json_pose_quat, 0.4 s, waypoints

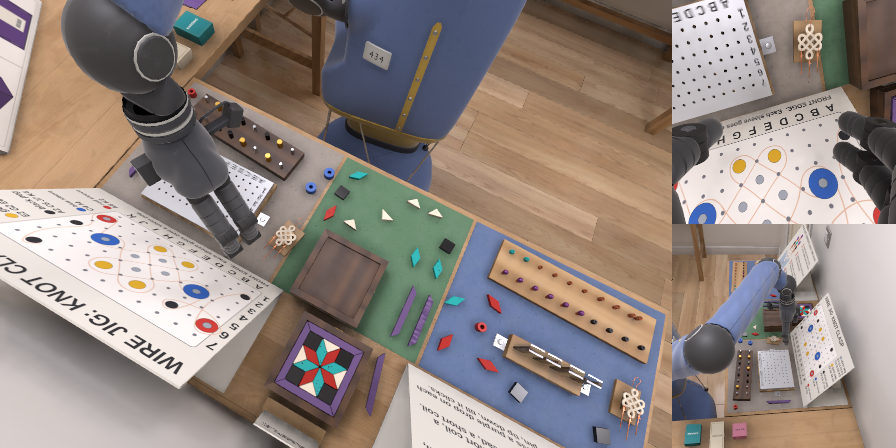R 659 -165 161, 16 8 -98, 43 89 14, 103, tips 0 -67 177, 15 58 178, -15 58 178. Base. Camera 777 38 634, -34 -6 -94, -34 94 6
{"arm": {"position": [0.659, -0.165, 0.161], "rotation": [0.067, 0.228, 0.970, 0.056], "gripper": 0.103, "thumb": [0.000, -0.067, 0.177], "index": [0.015, 0.058, 0.178], "middle": [-0.015, 0.058, 0.178]}, "base": [0.000, 0.000, 0.000]}

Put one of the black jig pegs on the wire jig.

{"arm": {"position": [0.651, -0.167, 0.125], "rotation": [0.100, 0.314, 0.941, 0.072], "gripper": 0.073, "thumb": [0.000, -0.053, 0.177], "index": [0.015, 0.039, 0.178], "middle": [-0.015, 0.039, 0.178]}}
